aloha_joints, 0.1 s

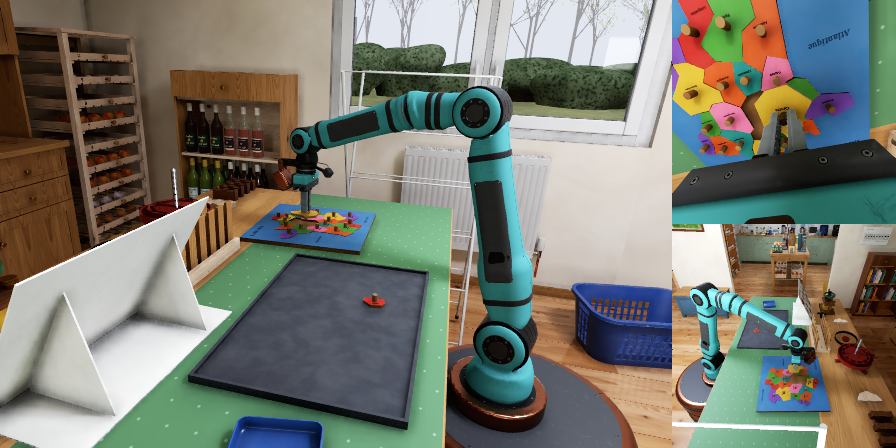R joints 24 10 99 1 72 -16, 684 -272 81, 0 1 -100, 14 99 1, 10. Camera 349 1089 527, 16 -93 -33, -98 -18 4
[0.415, 0.166, 1.727, 0.010, 1.248, -0.280, 0.09]

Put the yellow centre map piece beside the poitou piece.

[0.454, 0.200, 1.696, 0.001, 1.245, -0.404, 0.00]
